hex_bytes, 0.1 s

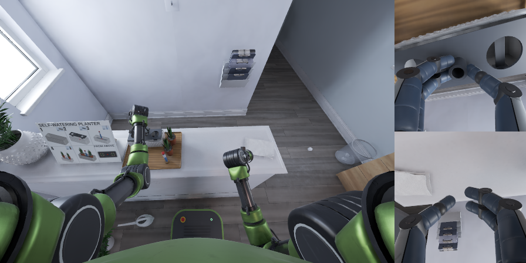R 227 740 342, 0 87 50, -100 0 0, 13, tips 0 -16 145, 12 15 146, -12 15 146. L -363 790 521, 4 100 -1, -95 4 30, 15, tips 0 15 145, 12 -17 146, -12 -17 146. Base. Head 0 56. Camera 910, 0 83 56, 100 0 0

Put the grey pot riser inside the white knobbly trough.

800800800800800800E3D800800800800800800800800800800804898800800800FF4800800800800800800800800800800800800800800
